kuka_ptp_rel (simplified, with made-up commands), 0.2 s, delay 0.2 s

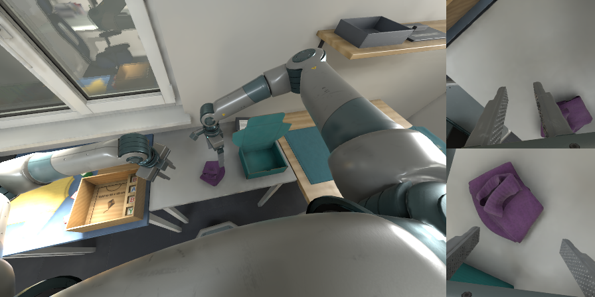R joints 86 22 -117 102 -94 65 -21, 518 -86 87, -11 -3 -99, 97 21 -11, 123. L joints 65 42 -89 132 58 -85 143, 454 137 139, 14 -10 -98, 79 -58 17, 40. Torso joints 793. Base. Head -15 56. Camera 124 -18 745, 54 -15 -83, -26 -97 0

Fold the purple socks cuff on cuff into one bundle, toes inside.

R: PTP_REL {A1 0.61, A2 0.59, A3 -0.53, A4 1.76, A5 -2.26, A6 -0.83, A7 -9.08}
